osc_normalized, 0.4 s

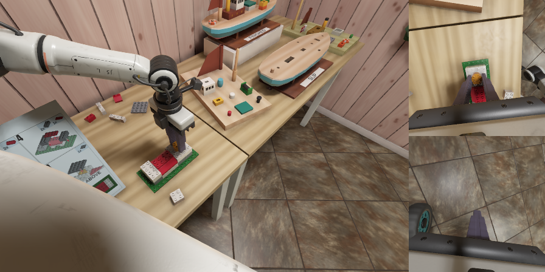R 73 -423 333, 19 -27 -94, -5 -96 26, 0. L 425 261 806, 1 0 -100, -32 -95 0, 30. Base. Head 25 52. Camera 137 31 1305, 56 26 -79, 42 -91 0

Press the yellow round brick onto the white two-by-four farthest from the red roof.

[0.000, 0.000, 0.000, 0.000, 0.000, 0.000, 1.00, -0.001, 0.001, 0.016, 0.000, 0.000, 0.000, 0.36, 0.000, 0.000, 0.000, 0.000, 0.000]
